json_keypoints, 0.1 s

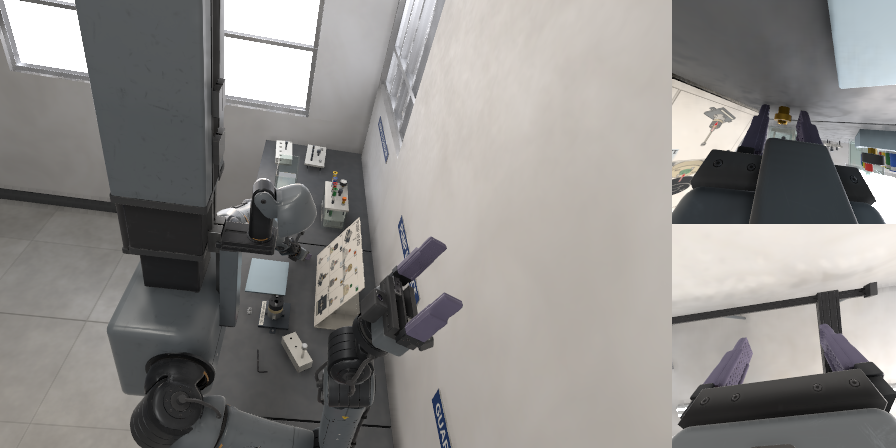R 411 -249 1030, 38 0 92, 3 100 -2, 94. L 312 839 20, 42 58 -70, -81 58 0, 40. Base. Camera 207 -637 1398, 11 78 -62, 99 -1 17
{"right": {"points": [364.5, -249.5, 918.8, 408.7, -306.1, 1030.5, 412.5, -192.2, 1028.7]}, "left": {"points": [261.8, 769.3, 103.6, 287.6, 856.9, 20.1, 336.3, 822.1, 20.1]}, "base": [0.0, 0.0, 0.000]}

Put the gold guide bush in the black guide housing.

{"right": {"points": [364.5, -249.5, 918.6, 408.8, -306.1, 1030.3, 412.5, -192.2, 1028.4]}, "left": {"points": [261.7, 769.2, 103.5, 303.7, 845.2, 20.0, 319.9, 833.6, 20.0]}, "base": [0.0, -0.1, 0.000]}
